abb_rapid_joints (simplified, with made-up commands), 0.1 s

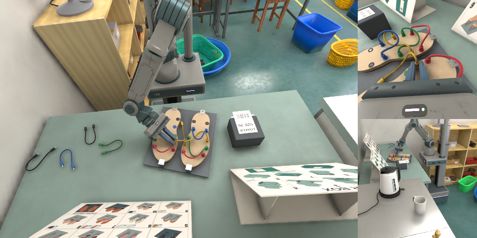R joints -22 38 -49 129 98 73 -147, 529 16 847, 47 62 -63, 80 -61 0, 10. Torso joints 423. Camera 884 64 1516, -57 -2 -82, 8 99 -8
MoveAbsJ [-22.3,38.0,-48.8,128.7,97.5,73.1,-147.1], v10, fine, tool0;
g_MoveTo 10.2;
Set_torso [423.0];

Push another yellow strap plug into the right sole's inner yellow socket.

g_MoveTo 22.2;
